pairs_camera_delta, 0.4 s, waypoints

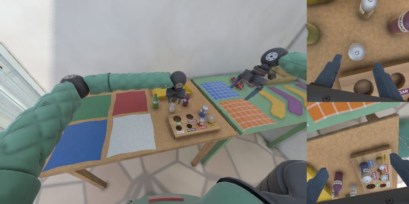R 521 -62 621, -29 74 61, 15 67 -73, 110. L 141 -3 704, 7 54 84, 97 15 -18, 57. Base. Head -12 42. Camera 590, 0 -74 -68

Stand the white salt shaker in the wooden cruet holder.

R: position x=+1 y=+0 z=+1 rotation rx=-0.4 ry=+0.5 rz=+0.6 | L: position x=+0 y=+32 z=+53 rotation rx=+0.0 ry=-0.9 rz=-1.0 | base forward=+0 left=-1 turn_left=+0.0
